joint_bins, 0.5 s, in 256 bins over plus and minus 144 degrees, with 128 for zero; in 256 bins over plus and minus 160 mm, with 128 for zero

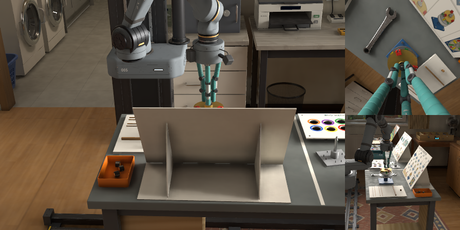R joints -7 -51 20 110 -16 59 134, 392 300 939, 0 0 -100, 100 -4 0, 18. Torso joints 719. Base. Camera 1819 334 1593, -89 -10 -45, -9 100 -4

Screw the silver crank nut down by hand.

129 127 128 127 128 129 152 66 127 128 128 128
